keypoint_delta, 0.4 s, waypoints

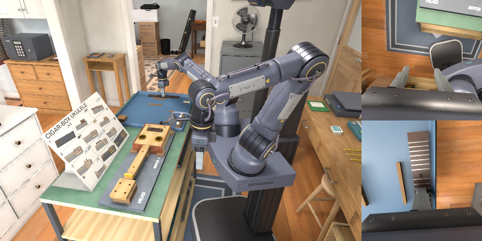R -143 734 1619, 0 100 1, 18 -1 98, 0. L 55 489 584, 0 100 0, 16 0 99, 58. Base. Camera 1606, -1 51 86, 100 2 0

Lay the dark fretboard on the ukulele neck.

R501503482500499498500500498 L500500500 B500500500
